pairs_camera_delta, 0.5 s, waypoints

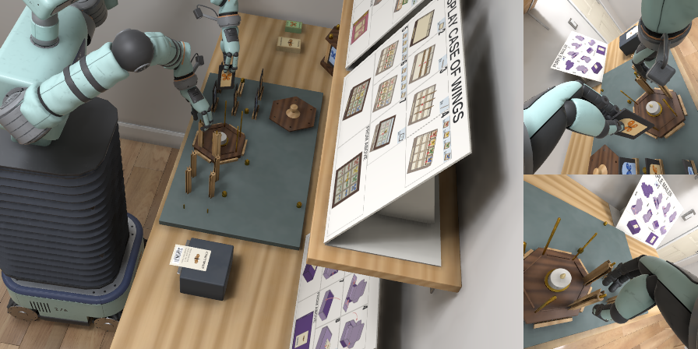R -172 -147 1750, -10 62 78, 62 65 -44, 30, tips 12 18 104, 21 61 106, 6 60 105. L -95 -300 1759, -11 67 73, -36 -71 60, 0, tips 13 -32 105, 21 -43 106, 5 -46 105. Base. Camera 2199, 9 -65 -76

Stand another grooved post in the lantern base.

R: position x=+25 y=+48 z=-72 rotation rx=+1.1 ry=-12.8 rz=-16.0 grip=+1 thumb thumb_x=+0 thumb_y=+0 thumb_z=+0 index index_x=+0 index_y=+0 index_z=+0 middle middle_x=+0 middle_y=+0 middle_z=+0 | L: position x=-34 y=+86 z=-76 rotation rx=-5.5 ry=+28.6 rz=+37.2 thumb thumb_x=+1 thumb_y=-4 thumb_z=-2 index index_x=-1 index_y=+2 index_z=-1 middle middle_x=+0 middle_y=+0 middle_z=-1 | base forward=+0 left=+0 turn_left=+0.0
